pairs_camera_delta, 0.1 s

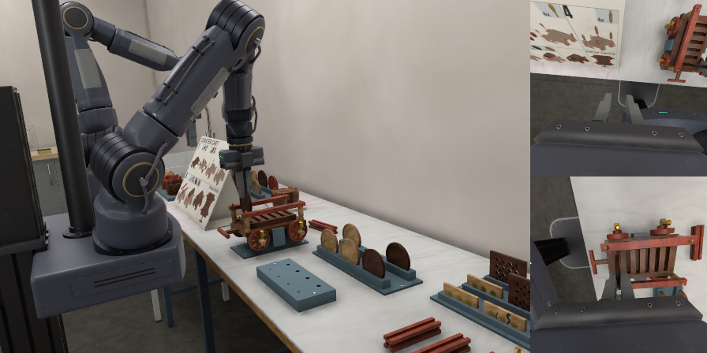R -55 44 1180, 8 98 20, 90 -15 40, 7. L -226 -105 1347, 8 98 20, 42 15 -89, 26. Base. Camera 440, -8 -98 -20

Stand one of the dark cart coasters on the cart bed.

R: position x=+1 y=+3 z=+0 rotation rx=+0.2 ry=+0.0 rz=-0.1 grip=-7 | L: position x=+0 y=+0 z=+0 | base forward=+0 left=+0 turn_left=+0.0
